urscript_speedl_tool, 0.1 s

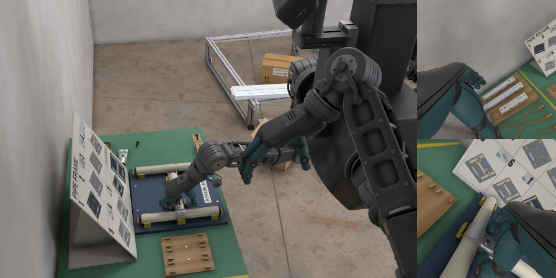R -69 1063 1117, -2 100 5, -98 -1 -21, 25, tips 16 19 106, 16 74 107, 6 43 74, -10 40 66. L 137 552 696, 0 100 0, 99 0 17, 96, tips 15 12 123, 21 -106 124, 4 -106 125, -13 -107 122. Base. Camera 1848, 1 58 82, 100 -2 0

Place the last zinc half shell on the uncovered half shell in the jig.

speedl(in_tool([-0.015, 0.002, -0.079, 0.00, 0.00, 0.00]), a=5) # right
rq_move(190) # right
set_thumb([0.000, 0.000, 0.000]) # right
set_index([0.000, 0.000, 0.000]) # right
set_middle([0.000, 0.000, 0.000]) # right
set_ring([0.000, 0.000, 0.000]) # right
speedl(in_tool([0.000, 0.000, 0.000, 0.00, 0.00, 0.00]), a=5) # left
rq_move(0) # left
set_thumb([0.000, 0.000, 0.000]) # left
set_index([0.000, 0.000, 0.000]) # left
set_middle([0.000, 0.000, 0.000]) # left
set_ring([0.000, 0.000, 0.000]) # left
set_base([0.000, 0.000, 0.00])
